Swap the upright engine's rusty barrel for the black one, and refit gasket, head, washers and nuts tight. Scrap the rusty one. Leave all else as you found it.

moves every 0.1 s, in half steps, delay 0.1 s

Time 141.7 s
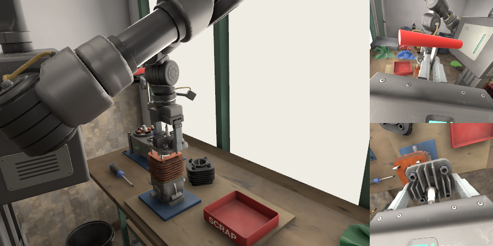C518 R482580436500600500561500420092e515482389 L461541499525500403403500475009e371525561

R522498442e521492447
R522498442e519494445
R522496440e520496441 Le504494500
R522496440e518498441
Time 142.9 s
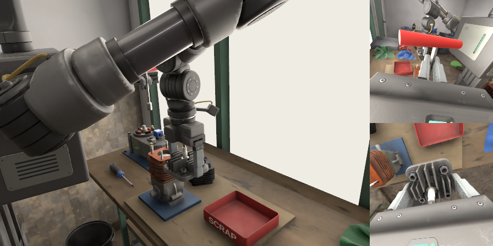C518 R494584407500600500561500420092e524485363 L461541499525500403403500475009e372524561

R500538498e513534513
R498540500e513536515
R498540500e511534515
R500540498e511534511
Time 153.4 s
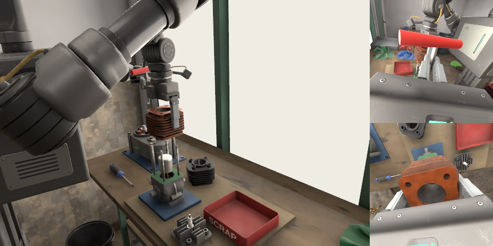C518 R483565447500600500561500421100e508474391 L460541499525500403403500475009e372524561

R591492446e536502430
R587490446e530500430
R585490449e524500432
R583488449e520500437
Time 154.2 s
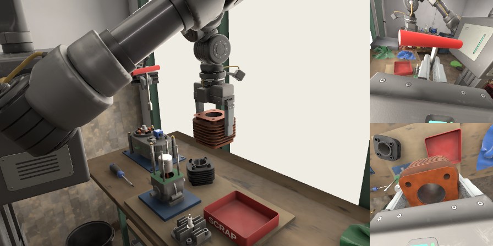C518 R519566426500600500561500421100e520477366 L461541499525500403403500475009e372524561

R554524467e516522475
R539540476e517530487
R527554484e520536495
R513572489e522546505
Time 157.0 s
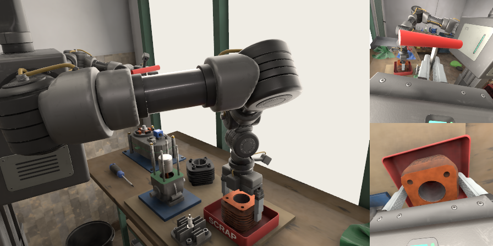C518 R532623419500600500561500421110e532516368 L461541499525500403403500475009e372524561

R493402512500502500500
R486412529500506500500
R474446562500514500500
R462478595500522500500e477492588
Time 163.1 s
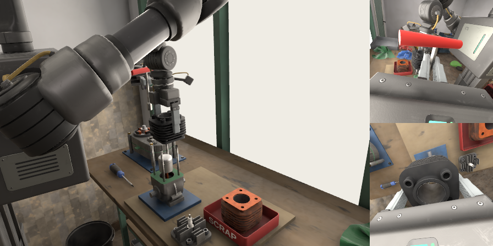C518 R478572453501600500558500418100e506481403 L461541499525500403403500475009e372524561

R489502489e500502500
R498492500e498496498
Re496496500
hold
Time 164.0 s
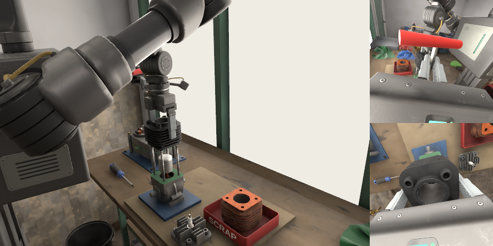C518 R476575451500600500561500421100e507483402 L461541499525500403403500475009e372524561

hold
R498492498500498500500
R500496498
R500500498
R500504498
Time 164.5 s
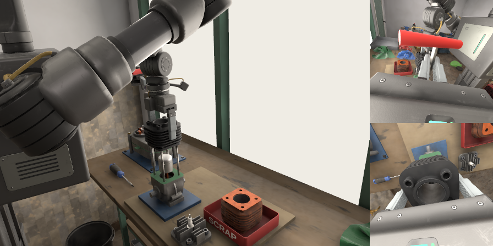C518 R476576451500600500561500421100e508483402 L461541499525500403403500475009e372524561

R498504498
R498500496
R498496498
hold
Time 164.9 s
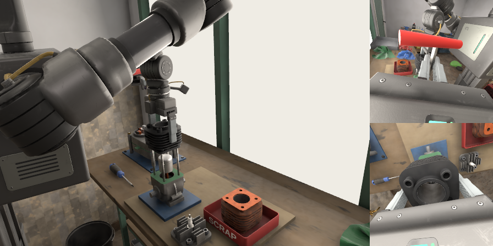C518 R476578451500600500561500421100e508485403 L461541499525500403403500475009e372524561

hold
hold
R498500498
R498510498
R498522498
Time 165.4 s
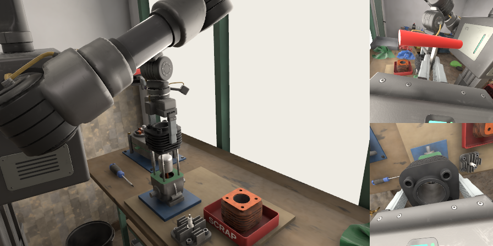C518 R476579451500600500561500421100e508485403 L461541499525500403403500475009e372524561

R500530498e501524514
R500534498e503528514
R498534498e503526512
R498536498e501528514
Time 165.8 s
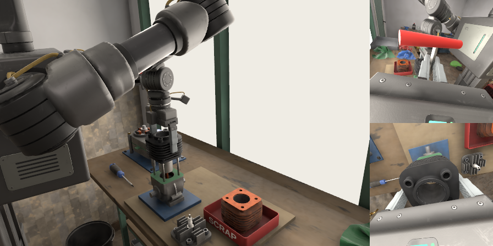C518 R476587451500600500561500421100e509491406 L461541499525500403403500475009e372524561

R498536498e499526514
R500536498e501528512
R500532498e499528512
R498526498e499522510
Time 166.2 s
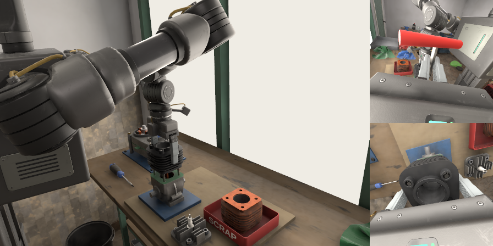C518 R476597451500600500561500421100e510499409 L461541499525500403403500475009e372524561

R498520498e499518508
R498512498e500512504
R500508498e498508504
R498504498e496504504
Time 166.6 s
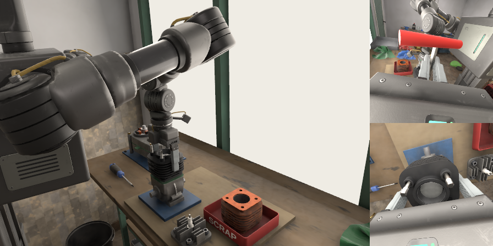C518 R476603451500600500561500421100e511503410 L461541499525500403403500475009e372524561

R498502498e496506504
Re498504502
hold
hold
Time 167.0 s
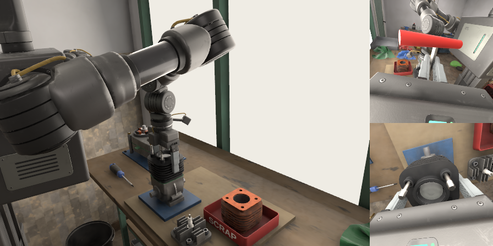C518 R476603451500600500561500421100e511504410 L461541499525500403403500475009e372524561

hold
R498508498500500500510
hold
hold
hold
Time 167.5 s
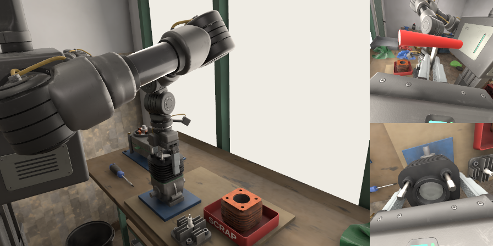C518 R476604450500600500562500421110e511504410 L461541499525500403403500475009e372524561

R502492500
R500476498e496474494
R500446498
R500414498
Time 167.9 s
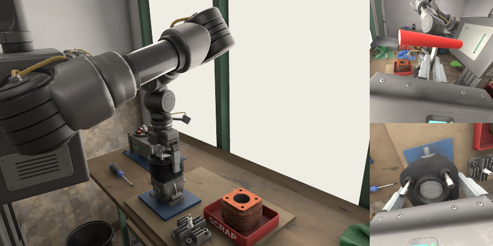C518 R476601450500600500562500421110e511503410 L461541499525500403403500475009e372524561

R502392498
R508384496
R531406480
R568448460
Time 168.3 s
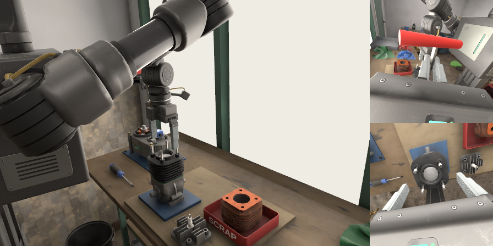C518 R477579450500600500562500421110e509488404 L461541499525500403403500475009e372524561

R599482444e545484415
R614498435500502500500e546494407
R616500433
R614500433
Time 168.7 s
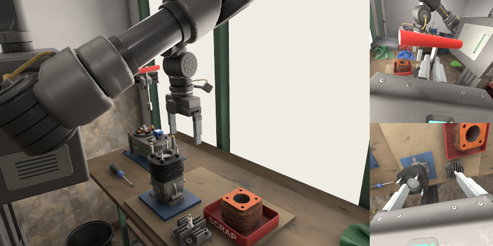C518 R499576437500600500561500421110e518483383 L461542499525500403403500475009e372524561

R612498435
R610502435
R601514442
R587532450e517518455
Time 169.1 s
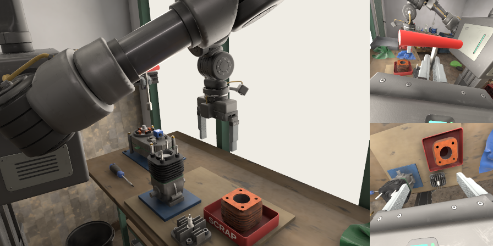C518 R522576424500600500561500421110e524486366 L461541499525500403403500475009e371524561

R564556464e518532475
R541582477
R519602489
R508612496
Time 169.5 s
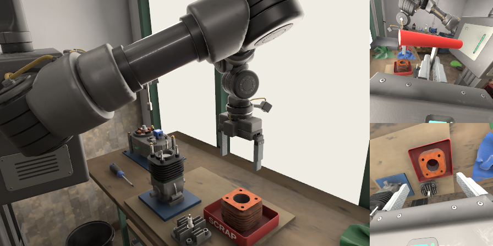C518 R531592419500600500561500421110e529496363 L461541499525500403403500475009e372524561

R500598500
R498570498
R498536500
R498514500
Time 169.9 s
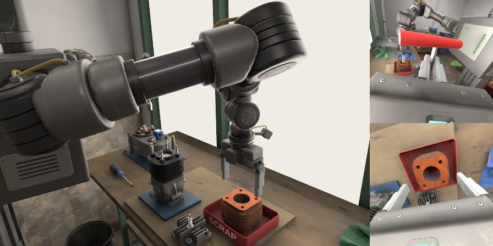C518 R532607418500600500561500421110e531507366 L461541499525500403403500475009e372524561

R500502500
hold
hold
hold
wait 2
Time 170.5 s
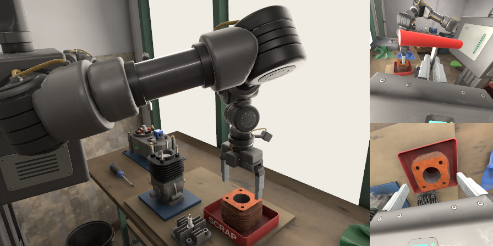C518 R532608418500600500561500421110e531507365 L461541499525500403403500475009e372524561

R500498502
hold
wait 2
R502508498500500500497
R502518496
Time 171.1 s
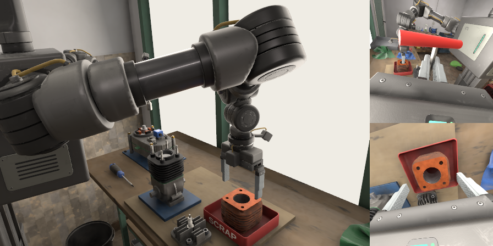C518 R532608419500600500561500421110e531507366 L461541499525500403403500475009e372524561

R502534496500500500497
R500540498500500500497e502520508
R500538500
R500528500500500500497
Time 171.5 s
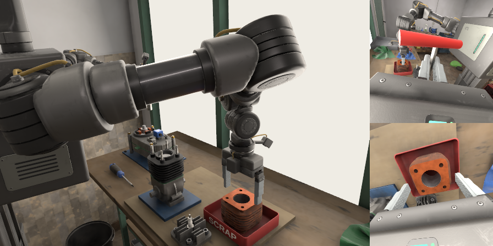C518 R532613418500600500561500421104e532511367 L461541499525500403403500475009e372524561

hold
R498504498500500500497
hold
R500500500500500500497
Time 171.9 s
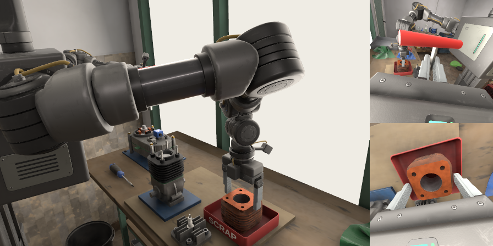C518 R532617418500600500561500421098e532513368 L461541499525500403403500475009e372524561

R500500500
R500500500500500500497
hold
R500500500500500500497
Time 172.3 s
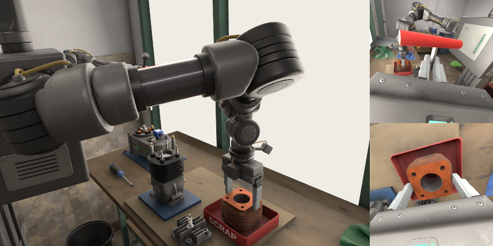C518 R532617418500600500561500421092e532513368 L461541499525500403403500475009e372524561

hold
R498500498500500500497
hold
R500500500500500500497
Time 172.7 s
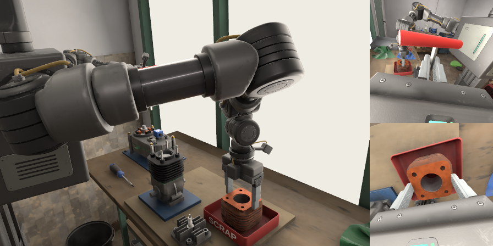C518 R532617418500600500561500421086e532513368 L461541499525500403403500475009e372524561

hold
hold
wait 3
R500482498
R500460498
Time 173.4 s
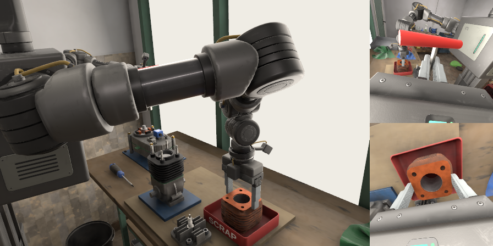C518 R532617418500600500561500421086e532512368 L461541499525500403403500475009e372524561

R500424500
R498398500
R494384502
R490386505
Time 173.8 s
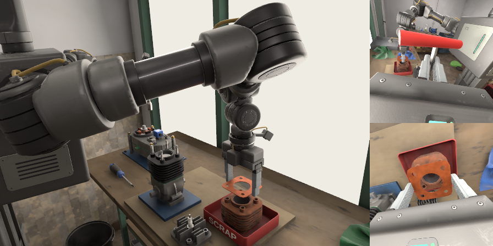C518 R532601418500600500561500421086e530500364 L461541499525500403403500475009e372524561

R475404514e476430501
R455424525
R430452540
R411474552
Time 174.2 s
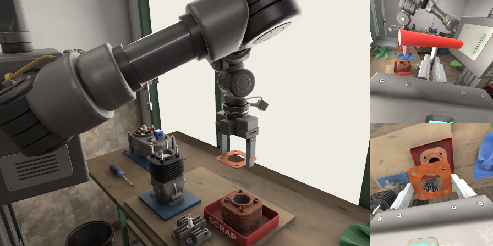C518 R527584421500600500561500421086e526490364 L461541499525500403403500475009e372524561

R397492559
R392498563
R392500563
R390500561e461492589
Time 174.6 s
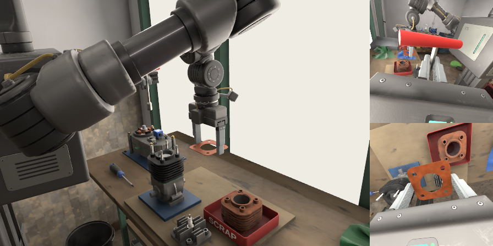C518 R508581433500600500561500421086e522487378 L461541499525500403403500475009e372524561

R390500561
R392500561
R409512552
R430524538
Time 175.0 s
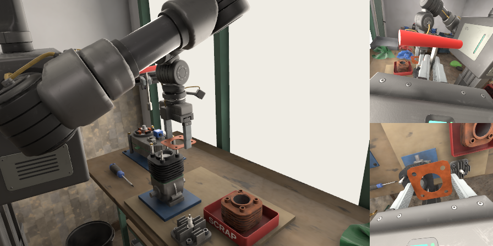C518 R483581447500600500561499421086e511487400 L461541499525500403403500475009e372524561

R461522520
R486508507
hold
hold
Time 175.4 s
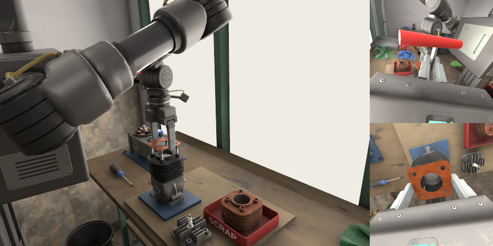C518 R476584451500600500561500421086e509490405 L461541499525500403403500475009e372524561

hold
R500504500500498500500
R500508498
R502510498
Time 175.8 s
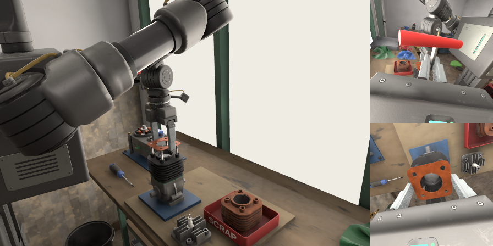C518 R476584451500600500561500421086e509490405 L461541499525500403403500475009e372524561

R502512498
R500516498
R500520498
R500522500
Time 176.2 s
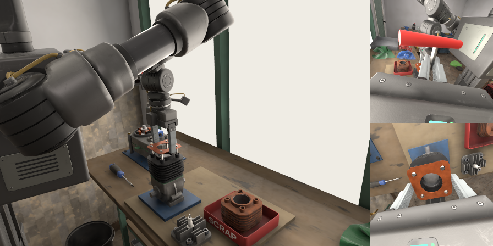C518 R476588450500600500561500421086e510493406 L461541499525500403403500475009e372524561

R500524500
R500522500
R500516498
R500508498
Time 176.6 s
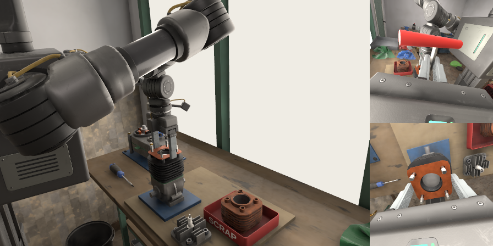C518 R476592451500600500561500421086e510496407 L461541499525500403403500475009e372524561

hold
hold
R498502500500500500514
hold
hold
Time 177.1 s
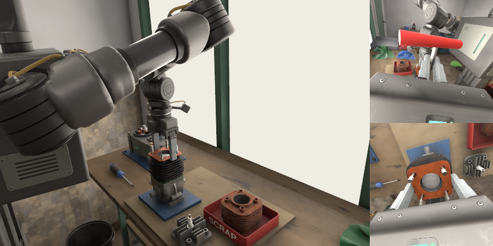C518 R476593450500600500561500421086e510496408 L461541499525500403403500475009e372524561

R500500500
hold
hold
R500488498
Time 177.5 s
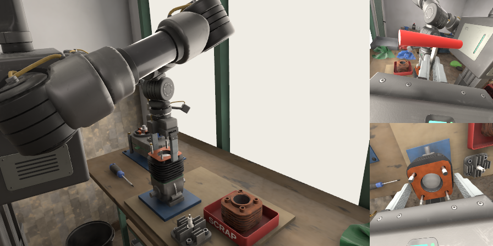C518 R476593451500600500561500421100e510496408 L461541499525500403403500475009e372524561

R500468498
R502440496500500500508e493448478
R505412488
R515418459
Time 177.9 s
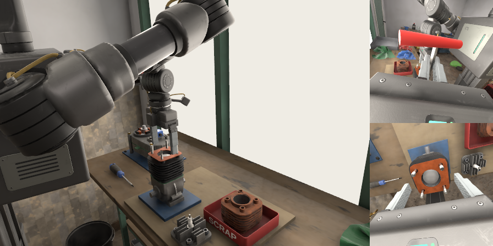C518 R476582450500600500561500421105e509487404 L461541499525500403403500475009e372524561

R533454418
R547488387
R554500372500502500500
R552502373e548496377
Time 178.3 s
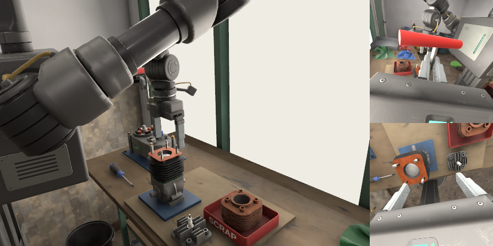C518 R483576433500600500561500421108e515483390 L460541499525500403403500475009e371524561

R548504377e538498375
R540522395e534516396
R529550424e534542434
R519586455e535572482
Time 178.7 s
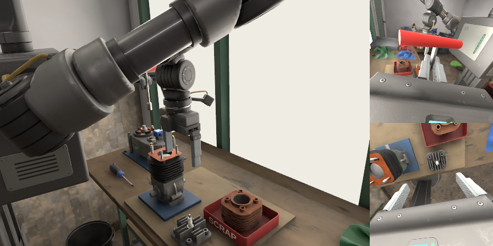C518 R493581409500600501561500421108e525487363 L460541499525500403403500475009e371524561

R511612481498502500500e535594516
R504626496e530610534
R500626500e522614535
R498604498e517596519
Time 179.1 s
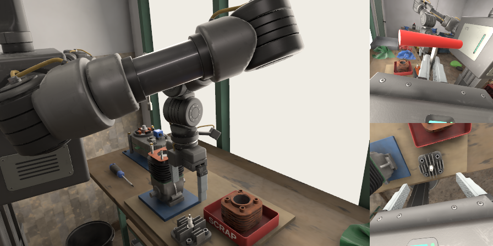C518 R494605406500600499560500420108e531508368 L461541499525500403403500475009e372524561

R498574498e509568511
R500540500e504534506
R500516500
hold
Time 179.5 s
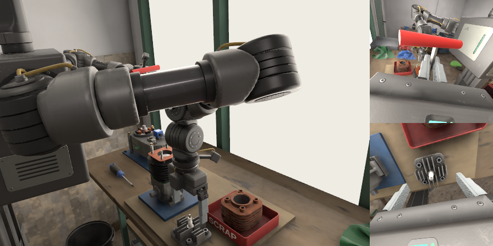C518 R494615406500600500560500420108e532517369 L461541499525500403403500475009e371524561

hold
hold
R500508500500500500497
R500522500
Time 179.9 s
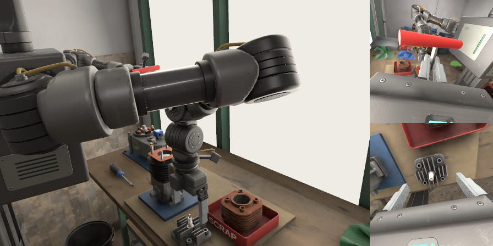C518 R494615406500600500560500420108e532517369 L461541499525500403403500475009e372524561

R500544500
R500560502502500500497
R500570500
R500568498
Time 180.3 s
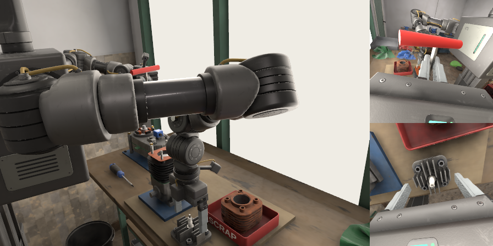C518 R494627407500600500560500420102e533528370 L461541499525500403403500475009e372524561

R500554498
R500536500
R500516500
hold
